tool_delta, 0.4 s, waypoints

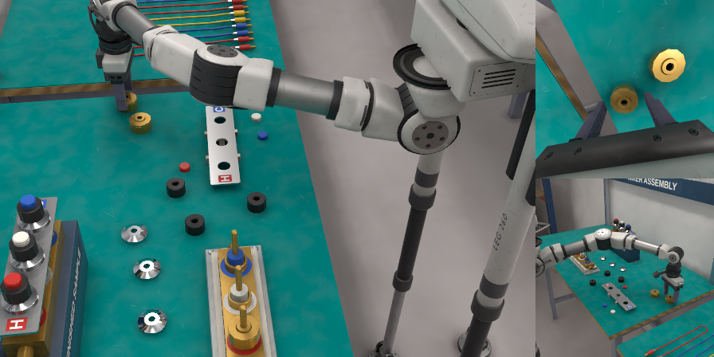R -314 926 1292, 0 100 0, 0 0 -100, 66. Base. Camera 959, 0 67 74, 100 0 0

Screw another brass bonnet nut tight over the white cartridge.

R500500513 B500500500
